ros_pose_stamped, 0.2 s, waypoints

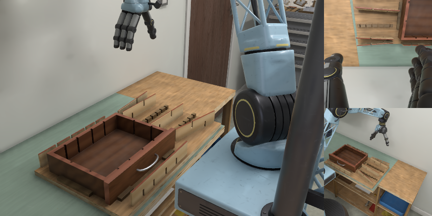R 673 -247 357, 0 0 -100, 0 100 0, 152, tips 0 -92 176, 30 90 178, 0 90 178, -30 90 178. Base. Camera -139 725 700, 52 -73 -45, -81 -59 1
pose: {position: {x: 0.6734, y: -0.2473, z: 0.3569}, orientation: {x: 0.000, y: -1.000, z: -0.001, w: 0.002}}
gripper: {position: 0.1523}
thumb: {thumb_x: 0.0000, thumb_y: -0.0923, thumb_z: 0.1761}
index: {index_x: 0.0303, index_y: 0.0901, index_z: 0.1782}
middle: {middle_x: 0.0000, middle_y: 0.0901, middle_z: 0.1782}
ring: {ring_x: -0.0303, ring_y: 0.0901, ring_z: 0.1782}
base: {forward: 0.0000, left: 0.0000, turn_left: 0.000}

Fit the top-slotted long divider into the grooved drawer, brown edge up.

pose: {position: {x: 0.6708, y: -0.2474, z: 0.3586}, orientation: {x: 0.000, y: -1.000, z: -0.001, w: 0.000}}
base: {forward: -0.0833, left: 0.0000, turn_left: 0.000}
